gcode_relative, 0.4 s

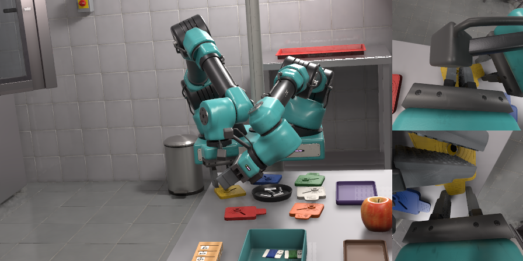R 751 -57 14, 7 3 -100, 35 -94 -1, 33. L 827 -42 40, -4 -83 -56, -100 6 -2, 9. Camera 2463 173 572, -96 -16 -23, -15 99 -8

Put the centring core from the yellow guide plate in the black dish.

T1 G91 G1 X-0.2 Y0.1 Z-0.4 A0.0 B0.0 C0.0 S0.0
T2 G91 G1 X0.0 Y0.0 Z18.6 A0.1 B-0.5 C0.5 S6.7
